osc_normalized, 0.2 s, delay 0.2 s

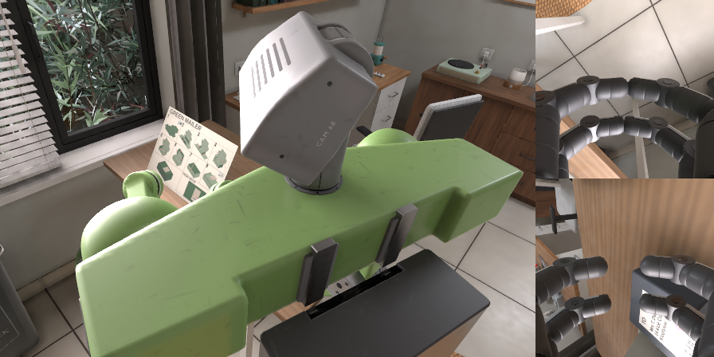R 546 -272 144, 27 -72 -64, -22 60 -76, 24, tips 18 -20 131, 18 20 130, -18 20 130, -18 -20 130. L 504 115 138, 0 0 -100, 27 96 0, 0, tips 18 8 130, 18 -5 130, -18 -7 130, -18 6 130. Base. Camera -222 227 953, 67 -43 -60, -50 -86 7

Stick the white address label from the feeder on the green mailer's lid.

[0.042, 0.041, -0.012, -0.011, 0.011, 0.000, 0.61, 0.000, 0.000, 0.000, 0.000, 0.000, 0.000, 0.000, 0.000, 0.000, 0.000, 0.000, 0.000, 0.043, 0.039, -0.029, -0.011, 0.011, 0.000, 1.00, 0.000, 0.000, 0.000, 0.000, 0.000, 0.000, 0.000, 0.000, 0.000, 0.000, 0.000, 0.000, 0.126, 0.302, -0.033]
